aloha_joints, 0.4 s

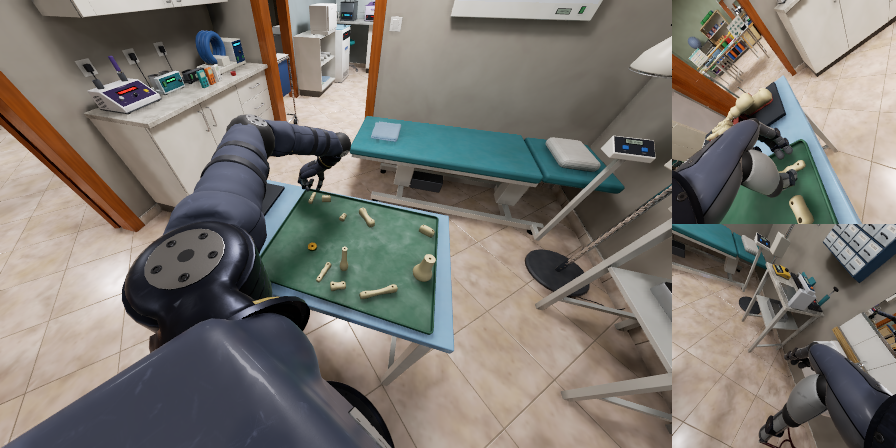R joints 40 124 -42 121 100 -45 23, 383 -492 285, 0 0 -100, 99 -17 0, 96, tips 15 -12 123, 21 106 124, 4 106 125, -13 107 122, -28 104 102. L joints 89 62 -119 59 75 -87 130, 467 649 49, 0 0 -100, 62 -78 0, 23, tips 16 -28 124, 24 -65 126, 6 -66 126, -10 -40 66, -21 -39 60. Torso joints 722. Base. Head 51 48. Camera 100 61 592, 43 52 -74, 77 -63 0
[1.557, 1.077, -2.070, 1.027, 1.312, -1.526, 2.264, 0.23, 0.016, -0.028, 0.124, 0.024, -0.065, 0.126, 0.006, -0.066, 0.126, -0.010, -0.040, 0.066, -0.021, -0.039, 0.060, 0.703, 2.158, -0.725, 2.112, 1.744, -0.792, 0.402, 1.00, 0.015, -0.012, 0.123, 0.021, 0.106, 0.124, 0.004, 0.106, 0.125, -0.013, 0.107, 0.122, -0.028, 0.104, 0.102, 0.722, 0.000, 0.000, 0.000, 0.884, 0.831]

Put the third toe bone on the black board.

[1.500, 1.062, -2.064, 1.008, 1.311, -1.476, 2.282, 0.24, 0.015, -0.028, 0.124, 0.024, -0.066, 0.126, 0.006, -0.066, 0.126, -0.010, -0.040, 0.066, -0.021, -0.039, 0.059, 0.703, 2.158, -0.726, 2.112, 1.744, -0.792, 0.401, 1.00, 0.015, -0.012, 0.123, 0.021, 0.106, 0.124, 0.004, 0.106, 0.125, -0.013, 0.107, 0.122, -0.028, 0.104, 0.102, 0.721, 0.000, 0.000, 0.000, 0.882, 0.831]
